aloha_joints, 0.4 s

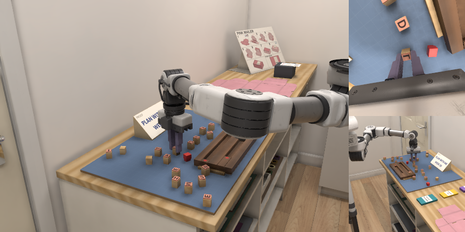R joints -63 98 91 108 82 87 65, 714 74 36, -1 0 -100, -95 32 0, 19. Torso joints 584. Base. Camera 286 883 498, 44 -82 -36, -89 -46 -2
[-1.098, 1.713, 1.584, 1.877, 1.434, 1.518, 1.126, 0.17, 0.584, 0.000, 0.000, 0.000]

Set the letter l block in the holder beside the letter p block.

[-1.099, 1.744, 1.543, 1.871, 1.392, 1.548, 1.125, 0.00, 0.584, 0.000, 0.000, 0.000]
